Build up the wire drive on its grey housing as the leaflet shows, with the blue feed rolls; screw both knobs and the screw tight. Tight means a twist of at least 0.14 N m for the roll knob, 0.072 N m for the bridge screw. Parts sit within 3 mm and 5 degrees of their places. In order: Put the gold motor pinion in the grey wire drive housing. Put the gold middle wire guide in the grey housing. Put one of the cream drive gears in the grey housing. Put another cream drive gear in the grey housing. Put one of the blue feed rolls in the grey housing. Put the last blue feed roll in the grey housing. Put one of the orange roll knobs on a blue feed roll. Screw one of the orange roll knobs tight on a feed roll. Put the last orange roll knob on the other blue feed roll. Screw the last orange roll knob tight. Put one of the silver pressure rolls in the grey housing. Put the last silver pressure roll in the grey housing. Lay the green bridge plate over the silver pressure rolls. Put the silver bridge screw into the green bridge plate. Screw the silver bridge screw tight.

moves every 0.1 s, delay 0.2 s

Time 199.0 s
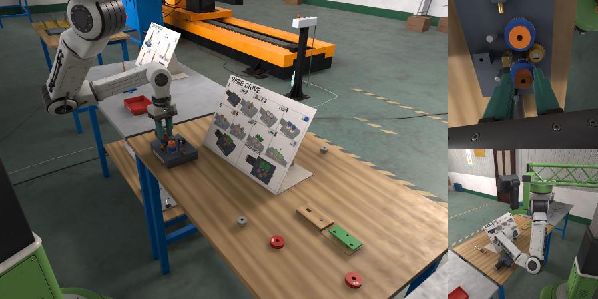C531 R446654530500600500427500432029e366606509

hold
R500499500500500500471
hold
R500500500
hold
hold
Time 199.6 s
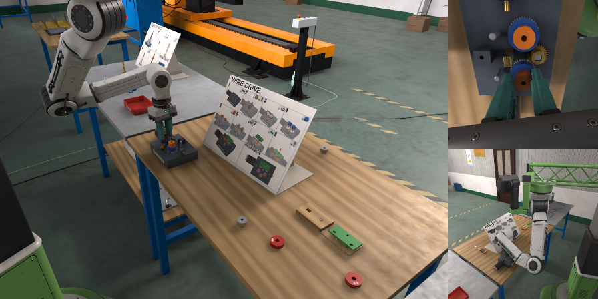C531 R446655530500600500428500430024e366606508

hold
R500500500500514500500
R500500500500529500500
R500500500499542500500
R500500500500550500500
R500500500500554501500
